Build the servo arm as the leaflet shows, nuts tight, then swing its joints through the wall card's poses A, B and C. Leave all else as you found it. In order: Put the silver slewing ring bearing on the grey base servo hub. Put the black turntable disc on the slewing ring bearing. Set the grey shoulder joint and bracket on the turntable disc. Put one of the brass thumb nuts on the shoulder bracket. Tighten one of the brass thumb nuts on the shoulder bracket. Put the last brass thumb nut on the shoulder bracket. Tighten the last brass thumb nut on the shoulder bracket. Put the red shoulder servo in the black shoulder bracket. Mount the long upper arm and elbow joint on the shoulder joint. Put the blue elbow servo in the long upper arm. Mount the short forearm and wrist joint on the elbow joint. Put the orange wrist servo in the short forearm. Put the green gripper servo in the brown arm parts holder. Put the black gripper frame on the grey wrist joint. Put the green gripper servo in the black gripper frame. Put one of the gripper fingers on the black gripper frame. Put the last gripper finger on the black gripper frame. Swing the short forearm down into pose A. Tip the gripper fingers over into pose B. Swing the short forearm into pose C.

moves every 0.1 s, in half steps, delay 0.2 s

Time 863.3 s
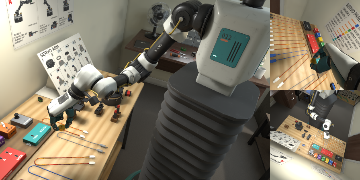C532 R455639400500600501410500456010t515528624i516562626m506545563r490543556l478541551e528606468

B468496424
B467496421
Rt502512497 B466496419
B466496421
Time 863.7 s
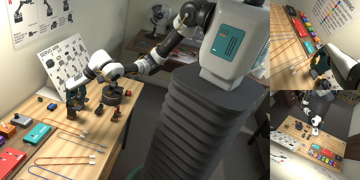C532 R462639443500600501403500477010t515528624i516562626m506545563r490543556l478541551e547607492

B466497422
B468497425
B472497432
B475497439
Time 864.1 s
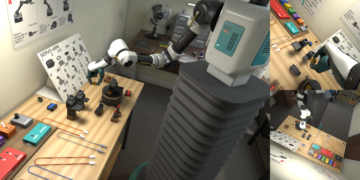C532 R478638484500600500400500499010t517528624i516562626m506545563r490543556l478541551e572607512

B479497448
B483497459
B488498470
B492499482
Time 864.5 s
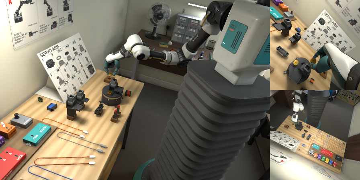C532 R492638506500600500401500512010t517528624i516562626m506545563r490543556l478541551e592607523

hold
hold
hold
hold
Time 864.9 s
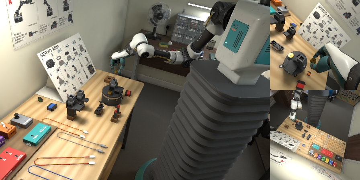C532 R496638511500600501401500516010t517528624i516562626m506545563r490543556l478541551e596607525

hold
hold
R508514502
R511536505500502500500t499512497
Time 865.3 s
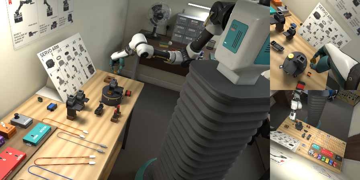C532 R495639511500600501401500516010t517528624i516562626m506545563r490543556l478541551e596607525

R515560506500504500500
R513570505
R510562502
R504546499500502500500
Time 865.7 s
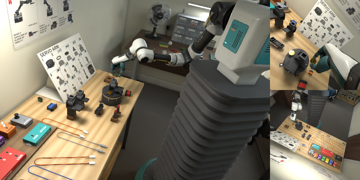C532 R498649512500600501402500517010t515528624i516562626m506545563r490543556l478541551e600608523

R500522498
R500506498
hold
hold
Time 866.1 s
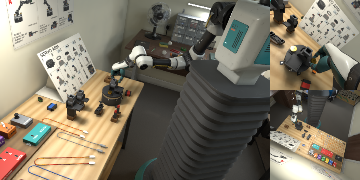C532 R498656512500600500402500518010t515528624i516562626m506545563r490543556l478541551e601609520

R500500498501500502500
R500504498
R501508496504502501500
R499508498504502501500
R501508496504502501500
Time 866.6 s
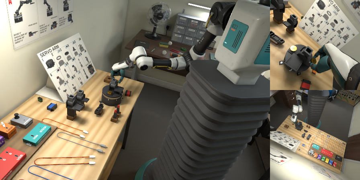C532 R498657512499600501402499518010t515528624i516562626m506545563r490543556l478541551e602610519

R500506498
R500506498
R500504500
R500504498t501511497i501487496
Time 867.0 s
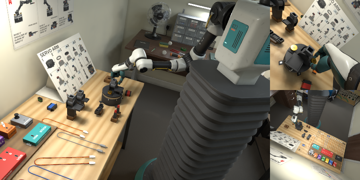C532 R498659512499600503402498519010t515528624i516562626m506545563r490543556l478541551e602611517

R500506498
R500508498
R500508498
R500506498
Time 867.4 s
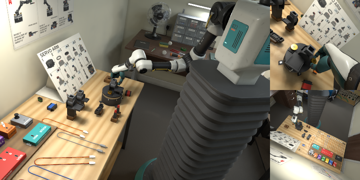C532 R498661512499600503402498519010t516528624i515562626m506545563r490543556l478541551e602611517

hold
hold
Rt501512497i502488497
Rt500501499i500499499m500500502r500500501l500500501
Rt500495500i500505500r500499502l500499502
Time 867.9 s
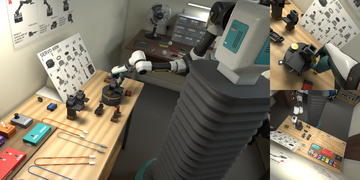C532 R498662512499600503402498519010t516528624i515562626m506545563r490543556l478541551e602611516

Rt496496500i503504500m500500503r500499503
Rt491498500i509501500m500500503l501499502
Rt487503500i513496500r500500502l501500502
Rt487506500i512494500
Rt493508500i506493499m500500501r500500501
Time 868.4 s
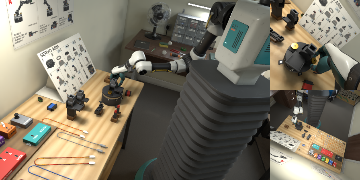C532 R498662512499600503402498519015t507525624i524565626m507545567r490542559l478540554e602611516

Rt502510500i499490499r500500501l500500501
Rt509513499i494487497m500500501
Rt509512498i493488496m500500501
Rt510507499i494491497r500500501
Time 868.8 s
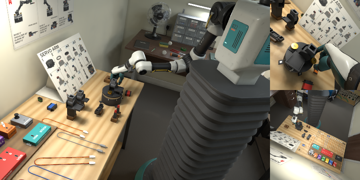C532 R498662512499600503402498519002t502534624i529556626m506545568r490542560l478540555e602611516

Rt511507499i495492497
Ri495492496m500500501l501500501
Rt512508498i495491496
Rt512509497i494491496
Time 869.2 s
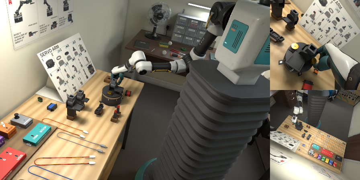C532 R498662512499600503402498519003t504533625i526557626m506545569r490542561l478540556e602611516

Rt512510497i494490496
Ri495489496
Rt510512496i497488496
hold
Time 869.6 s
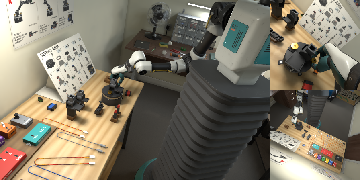C532 R498662512499600503402498519009t511530625i519561626m506545569r490542562l479540556e602611516

Rt503497500i498502500
Rt501495500i499505500
Rt499495500i501504500
Rt493498500i506502500
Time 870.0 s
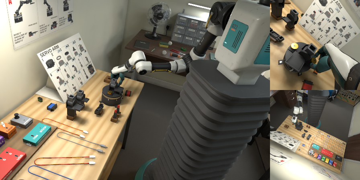C532 R498662512499600503402498519013t516527625i515564626m507545569r490542562l479540556e602611516

Rt488502500i511498500
Rt486506500i513494500
Rt491508499i509493499
Rt499509499i502491498
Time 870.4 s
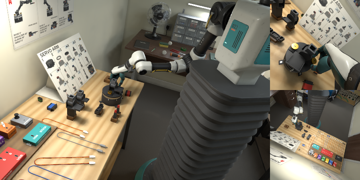C532 R498662512499600503402498519015t507525625i524565626m507545569r490542562l479540556e602611516

Rt506511499i495489497
Rt509512499i493487497
Rt510508500i494491498
Rt510507499i495491497
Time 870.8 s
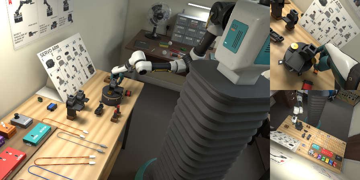C532 R498662512499600503402498519002t503534624i528556625m507545569r490542562l479540556e602611516

Rt511507498i495491496
Rt512508498i495491496
Rt512509498i494491496
Rt512510497i494490496
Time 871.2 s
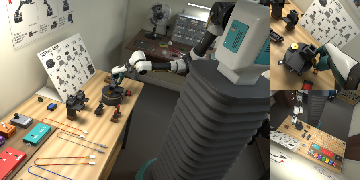C532 R498662512499600503402498519004t505532624i525558626m507545569r490542562l479540556e602611516

Rt512511497i495489496
Rt511512496i497488495
Ri498487496
Rt504499500i498501500
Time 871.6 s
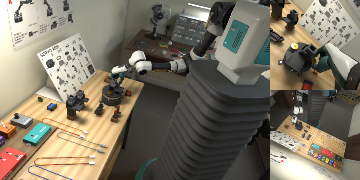C532 R498662512499600503402498519010t512529625i518562626m507545569r490542562l479540556e602611516

Rt502496500i499504500
Rt500495500
Rt496497500i504502500
Rt490500500i509499500
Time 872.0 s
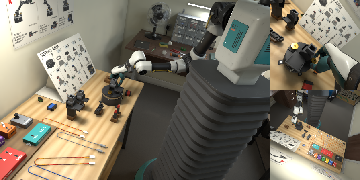C532 R498662512499600503402498519014t516526625i516565626m507545569r490542562l479540556e602611516

Rt486505500i513496500
Rt488507500i512494500
Rt495508500i505492499
Rt504511499i497489498
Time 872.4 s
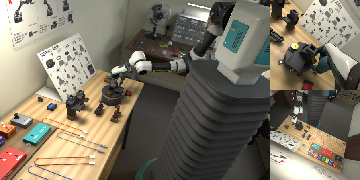C532 R498662512499600503402498519013t504527625i527563627m507545569r490542562l479540556e602611516

Rt509513498i493486496
Rt511508499i494490497
hold
Rt510507499i494491496
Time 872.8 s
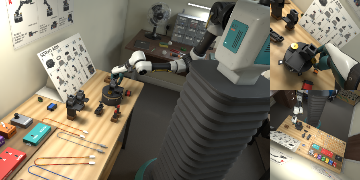C532 R498662512499600503402498519002t503534624i528556626m507545569r490542562l479540556e602611516

Rt511508498i494491496
Rt512508498i494491496
Rt512509497i494490496
Rt512510497i494489496
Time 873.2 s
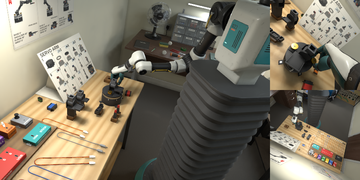C532 R498662512499600503402498519005t505532624i525559626m507545569r490542562l479540556e602611516

Rt511512496
Rt510513496i497487495
Rt504500500i497500500
Rt503497500i498503500
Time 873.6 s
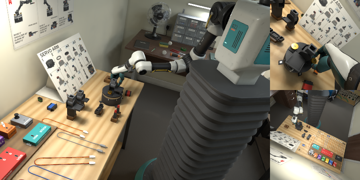C532 R498662512499600503402498519010t512529625i518562627m507545569r490542562l479540556e602611516

Rt502495500i500504500
Rt499497499i503503499
Rt492499500i507501500
Rt487503500i512497500
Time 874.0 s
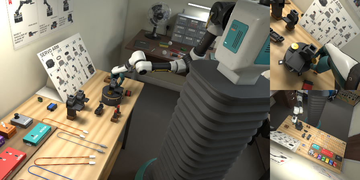C532 R498662512499600503402498519015t516525625i515565626m507545569r490542562l479540556e602611516

Rt486506500i513494500
Rt492508500i508493499
Rt500510500i500491499
Rt508512499i494488497
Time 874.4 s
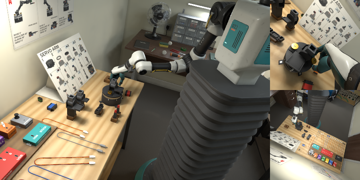C532 R498662512499600503402498519009t501529624i530561626m507545569r490542562l479540556e602611516

Rt510512498i493487496
Rt511507499i495490497
Ri495491497
Rt511507498i494491496
